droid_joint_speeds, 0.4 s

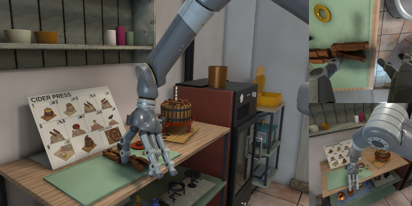R joints -62 59 -36 95 53 52 157, 525 395 33, -1 21 -98, -100 3 2, 101, tips 0 -63 176, 30 122 159, 0 61 178, -30 124 158. Torso joints 704. Camera -27 891 381, 68 -70 -20, -72 -70 0

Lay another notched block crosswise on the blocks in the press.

[0.00, -0.03, -0.02, 0.10, 0.09, -0.05, 0.04, 0.33, 0.000, 0.000, 0.000, 0.000, 0.000, 0.000, 0.000, 0.000, 0.000, 0.000, 0.000, 0.000, 0.000]
